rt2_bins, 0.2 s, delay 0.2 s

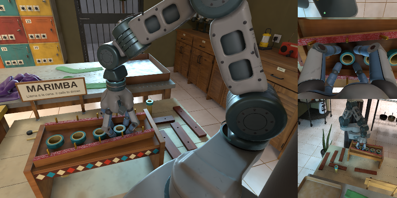R 393 3 909, 0 0 -100, 92 38 0, 54, tips 0 -36 157, 36 0 157, 0 37 157, -37 0 157. Base. Camera -37 239 1302, 66 -57 -49, -64 -77 2

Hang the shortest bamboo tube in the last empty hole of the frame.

0 132 123 157 128 128 128 169 128 128 128 128 128 128 128 128 128 128 128 128 128 128 128
